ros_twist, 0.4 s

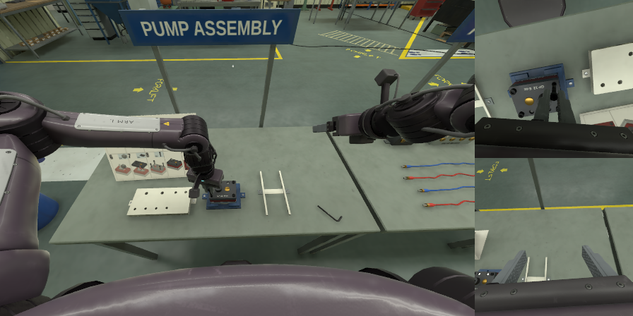R 477 -298 367, 71 6 -71, 8 -100 0, 92. L 414 90 129, 0 0 -100, 28 96 0, 12. Base. Camera 131 -4 674, 62 -2 -78, -4 -100 0

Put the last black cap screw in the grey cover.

right_twist: {linear: {x: 0.000, y: -0.002, z: 0.000}, angular: {x: 0.00, y: 0.00, z: 0.00}}
right_gripper: {position: 0.092}
left_twist: {linear: {x: 0.000, y: 0.000, z: -0.057}, angular: {x: 0.00, y: 0.00, z: 0.00}}
left_gripper: {position: 0.000}
cmd_vel: {linear: {x: 0.000, y: 0.000}, angular: {z: 0.000}}
